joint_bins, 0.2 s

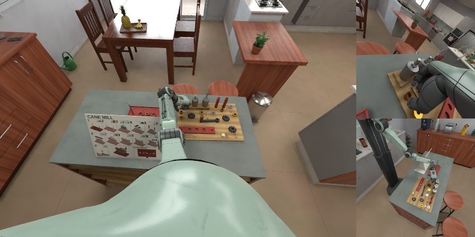R joints -19 38 45 -36 -73 78, 757 117 69, 0 0 -100, 62 -78 0, 34, tips 20 29 149, 31 82 150, 8 83 150, -14 48 80. Torso joints 812. Base. Head 11 56. Camera 100 14 921, 55 11 -83, 19 -98 0

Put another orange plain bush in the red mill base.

128 128 127 128 129 128 76 128 128 128 128 128 128 128 128 128 128 128 128 128 128 128 128 128 128
